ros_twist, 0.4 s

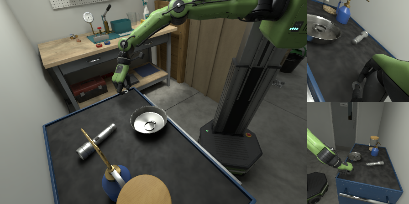R 327 -746 29, 3 6 -100, 96 -28 1, 9, tips 18 29 107, 18 63 108, 6 44 64, -10 42 57. Camera 895 -473 491, -73 -17 -66, -18 98 -6

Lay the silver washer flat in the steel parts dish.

twist: {linear: {x: 0.020, y: 0.011, z: 0.012}, angular: {x: 0.02, y: 0.00, z: 0.04}}
gripper: {position: 0.000}
thumb: {thumb_x: 0.000, thumb_y: 0.000, thumb_z: 0.000}
index: {index_x: 0.000, index_y: 0.000, index_z: 0.000}
middle: {middle_x: 0.000, middle_y: 0.003, middle_z: -0.001}
ring: {ring_x: 0.000, ring_y: 0.003, ring_z: -0.004}
